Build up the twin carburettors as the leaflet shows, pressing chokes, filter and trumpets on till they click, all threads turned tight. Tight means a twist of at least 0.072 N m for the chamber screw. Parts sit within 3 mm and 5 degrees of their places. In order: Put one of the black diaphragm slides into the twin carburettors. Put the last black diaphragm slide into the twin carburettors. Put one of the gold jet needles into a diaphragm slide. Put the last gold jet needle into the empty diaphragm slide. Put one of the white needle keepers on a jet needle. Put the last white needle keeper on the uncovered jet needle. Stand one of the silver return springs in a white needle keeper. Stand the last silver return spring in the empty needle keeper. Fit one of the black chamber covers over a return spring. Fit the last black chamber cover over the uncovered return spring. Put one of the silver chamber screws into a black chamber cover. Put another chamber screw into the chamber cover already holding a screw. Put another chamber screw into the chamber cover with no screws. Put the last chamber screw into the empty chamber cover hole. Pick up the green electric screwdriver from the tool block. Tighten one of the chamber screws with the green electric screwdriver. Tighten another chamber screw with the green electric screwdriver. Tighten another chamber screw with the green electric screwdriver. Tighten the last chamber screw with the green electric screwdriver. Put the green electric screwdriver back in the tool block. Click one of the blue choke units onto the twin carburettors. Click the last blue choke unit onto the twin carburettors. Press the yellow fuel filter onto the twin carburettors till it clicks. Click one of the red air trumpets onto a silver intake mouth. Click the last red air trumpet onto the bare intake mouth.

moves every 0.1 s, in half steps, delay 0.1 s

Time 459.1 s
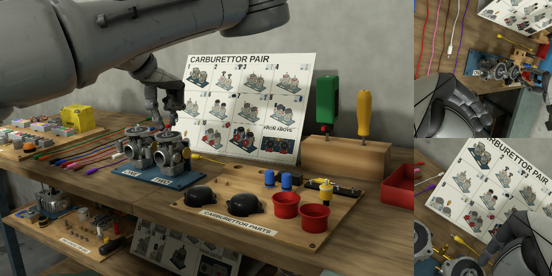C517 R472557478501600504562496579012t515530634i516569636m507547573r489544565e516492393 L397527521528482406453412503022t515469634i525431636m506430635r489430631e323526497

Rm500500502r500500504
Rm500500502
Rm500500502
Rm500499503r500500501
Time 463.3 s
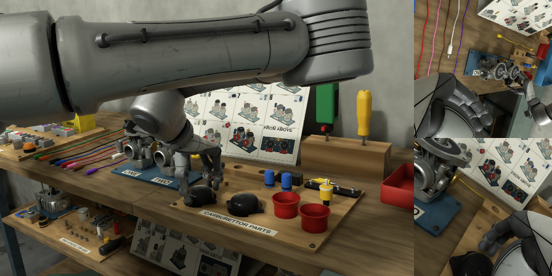C517 R490587441500600500563500578066t512510634i525592635m506592635r489543572e533507363 L397527521528482406453412503022t515469634i525431636m506430635r489430631e323526497

Rt501504500i500495500m500495500
Rt501503500i500495500m500495500
Rt501504500i500495500m500495500
Ri500495500m500495500
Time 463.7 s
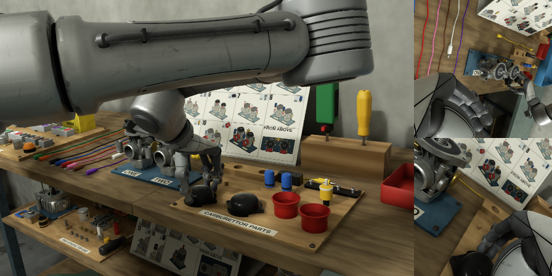C517 R490587441500600500563500578056t513514634i525586636m506587635r489543572e533507363 L397527521528482406453412503022t515469634i525431636m506430635r489430631e323526497

Rt500499500i501500500m500495500
Rt500503500i500499500m500499500r500500499
Rt501509499i500497499m500498499r500500497
Rt501514498i499494499m500497498
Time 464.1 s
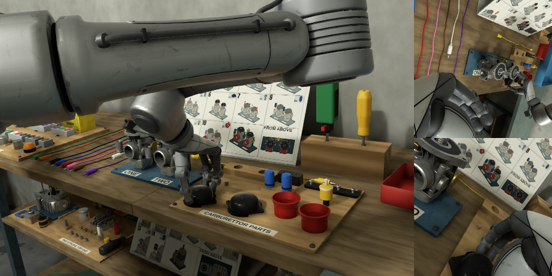C517 R490587441500600500563500578053t513514634i526584635m506584635r489544571e533507363 L397527521528482406453412503022t515469634i525431636m506430635r489430631e323526497

Rt501512499m500496499r500500497
Rt501512499i499493500m500494499r500500497
Rt501512499r500500497
Rt500512499r500500497
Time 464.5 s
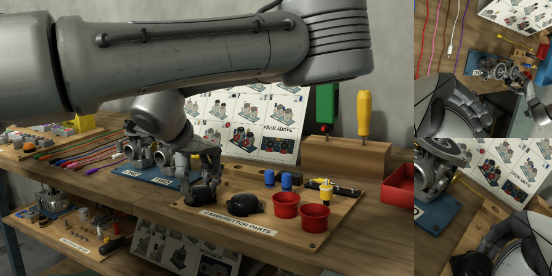C517 R490587441500600500563500578052t513516634i526584636m506584635r489544567e533507363 L397527521528482406453412503022t515469634i525431636m506430635r489430631e323526497

Rt500512499r500501497
Rt500512499r500501497
R499486496t500512499r500501497
R499464496t500512499r500501497
